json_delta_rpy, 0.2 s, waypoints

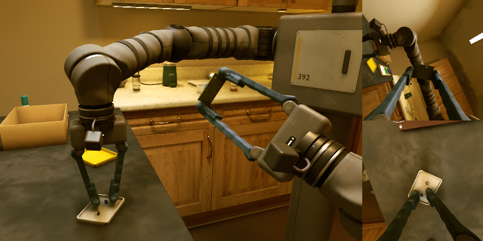R 711 -171 28, 0 0 -100, 93 -37 0, 17. L 595 19 254, 1 -94 35, -42 31 85, 48. Camera 940 292 345, -66 -69 -30, -72 69 1

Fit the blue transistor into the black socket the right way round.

{"right": {"position": {"x": 0.0, "y": -0.1, "z": -8.0}}, "left": {"position": {"x": 0.0, "y": 0.1, "z": 0.1}, "rotation": {"roll": 0.1, "pitch": 0.0, "yaw": 0.0}, "grip": 0.32}}
